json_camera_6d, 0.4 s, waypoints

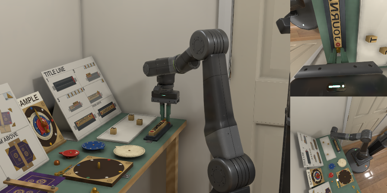R 86 93 1838, 0 97 25, -94 -8 34, 12. Base. Camera 584, 0 -97 -25
{"arm": {"position": [0.086, 0.093, 1.838], "rotation": [-0.352, 0.234, -0.907, -0.936, -0.085, 0.341], "gripper": 0.012}, "base": [0.000, 0.000, 0.000]}

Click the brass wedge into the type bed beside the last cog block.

{"arm": {"position": [0.086, 0.105, 1.840], "rotation": [-0.352, 0.234, -0.906, -0.936, -0.085, 0.341], "gripper": 0.000}, "base": [0.000, 0.000, 0.000]}
